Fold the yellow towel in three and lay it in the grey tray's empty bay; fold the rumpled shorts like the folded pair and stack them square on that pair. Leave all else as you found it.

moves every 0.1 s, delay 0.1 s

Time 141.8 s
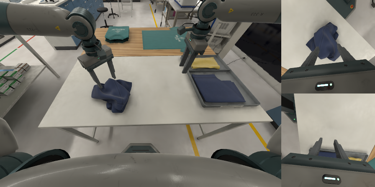C555 R562592358500600500500500600051e631517309 L456598336500600500432500427085e374521314 E500554

L510511481500525500506e507506508
L510512482500525500500e508506508
L510514483500525500507e508507509
L510516484500524500500e507509509
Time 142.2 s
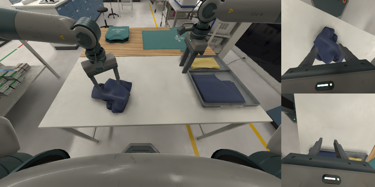C555 R562592358500600500500500600051e631517309 L459602330500600501413500450098e376523316 E500554

L509517485500524500506
L508519485500524500500
L508520486499524500504
L507518488500522500500
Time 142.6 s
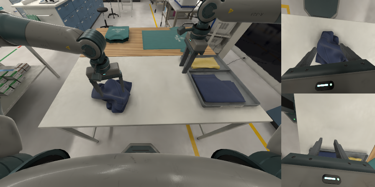C555 R562592358500600500500500600051e631517309 L463609326500600500403500477108e379527319 E500554

L506515491500518500500
L504511493500513500500
L503508495500509500500
L501504497500505500500
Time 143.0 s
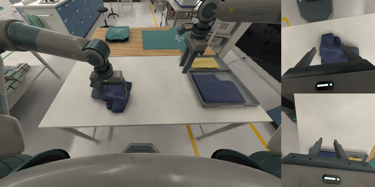C555 R562592358500600500500500600051e631517309 L465614323500600500400500498108e382531322 E500554

hold
L500500499
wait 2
L500502499
L500504499500500500497
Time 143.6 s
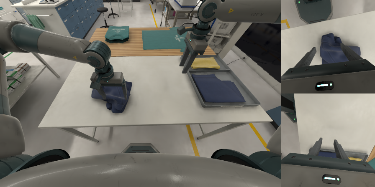C555 R562592358500600500500500600051e631517309 L465615323500600500400500500108e382532323 E500554

L501509498
L501513498500501499497
L502518498e501511503
L502522499500500500496
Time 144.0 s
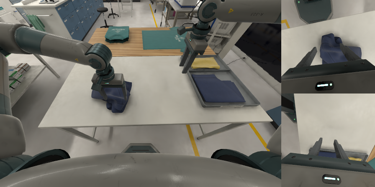C555 R562592358500600500500500600051e631517309 L465618322500600500400500501102e382534323 E500554

L502524499500500500500
L502525499
L502522499
L502519499500500500496
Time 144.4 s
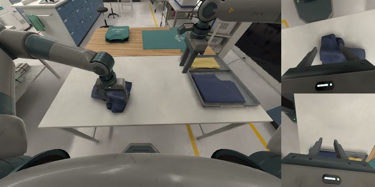C555 R562592358500600500500500600051e631517309 L466627322500600500400500501098e384540325 E500554

L501514499
L501509499
hold
L500501499
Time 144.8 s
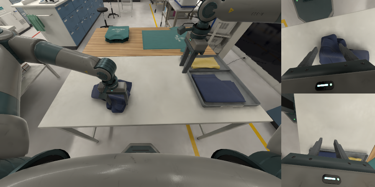C555 R562592358500600500500500600051e631517309 L466631322500600499400500501094e384543326 E500554

L500500499
hold
hold
L500499499500500500475
hold
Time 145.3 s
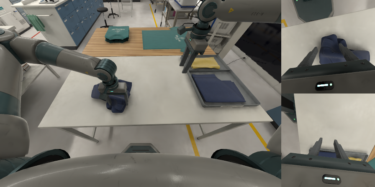C555 R562592358500600500500500600051e631517309 L467632322500600499400500501089e385543326 E500554

hold
hold
L499499499501500500476
hold
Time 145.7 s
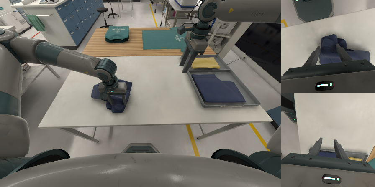C555 R562592358500600500500500600051e631517309 L467632322500600499400500501055e385543326 E500554

L499500499500500500497
hold
hold
L500499499
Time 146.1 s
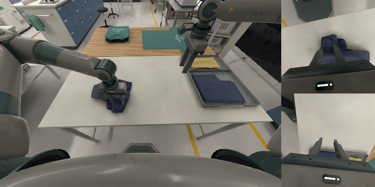C555 R562592358500600500500500600051e631517309 L466632322500600500400500501043e384543326 E500554

L500499499500500500490
L500499499500500500490
L500499499500500500490
L500499499500500500490
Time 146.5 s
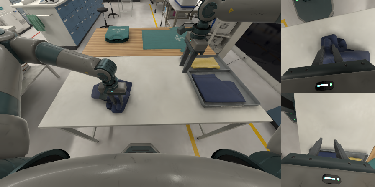C555 R562592358500600500500500600051e631517309 L466632322500600499400500501033e385543326 E500554

L500499499501500500490
L500499499501500500490
L500499499500500500493
L500500499500500500493
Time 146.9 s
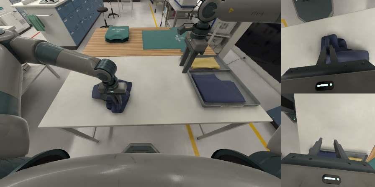C555 R562592358500600500500500600051e631517309 L467632322500600500400500501008e385543326 E500554

hold
hold
hold
hold
L499499499500500500490
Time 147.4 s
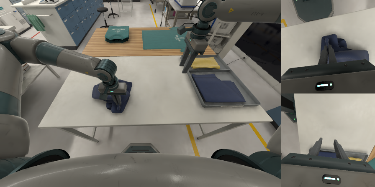C555 R562592358500600500500500600051e631517309 L467632322500600500400500501006e385543326 E500554

hold
hold
L500499499
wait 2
R500497499 L500498499
R500493499e499494502 L500493499e499493500
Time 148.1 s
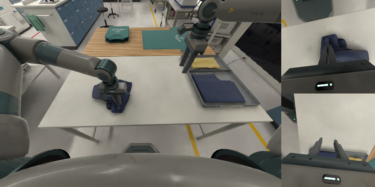C555 R562592358500600500500500600051e631517309 L467632322500600500400500501005e385543326 E500554

R499486499e499487502 L500486499e499486500
R499478498e499479502 L500478499e499478499
R499472498e498475502 L500472498e499474499
R500467499e498473501 L499467499e499470499
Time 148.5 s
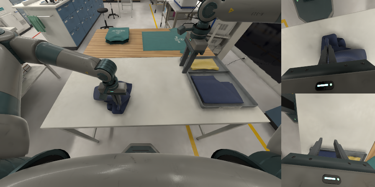C555 R562592357500600500500500600051e631516309 L467631322500600500400500501005e385543326 E500554

R500469499e498474501 L499470499e499472499
R500473499e499477502 L500474499e499475499
R500475499e499477502 L500475498e499477500
R500475499e499476502 L500474499e499476500
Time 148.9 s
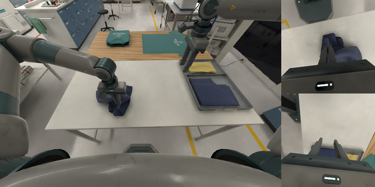C555 R562591358500600500500500600051e631517309 L466630322500600500400500501005e384543326 E500554

R500474499e498475502 L500473499e499475500
R499473498e498475502 L500473499e499475500
R499473498e498476502 L500474499e499475500
R499474498e498477502 L500475499e499476500
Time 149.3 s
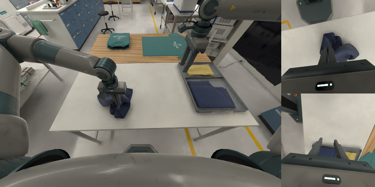C555 R562591358500600500500500600051e631517309 L466630322500600500400500501005e384543326 E500554

R500477499e499478502 L500477499e500478500
R500477499e499478502 L500476498e499477500
R500476499e499477502 L500476498e499477500
R500477499e499477502 L500476498e499477500
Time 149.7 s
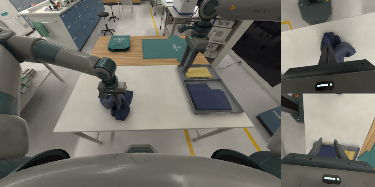C555 R562591358500600500500500600051e631517309 L466630322500600500400500501005e385543326 E500554

R499481498e499479503 L500481499e500480500
R499488498e499486503 L500488499e500487500
hold
hold
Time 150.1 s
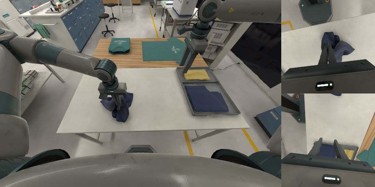C555 R562592357500600500500500600051e631517309 L467632322500600500400500501005e385543326 E500554

R500498500
hold
hold
hold
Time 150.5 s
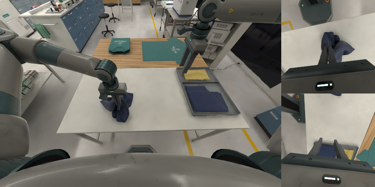C555 R562592358500600500500500600051e631517309 L467632322500600500400500501005e385543326 E500554

hold
L499494501500499499500
L499489503500497498500
L498481506500495497500
L497475509500493497500
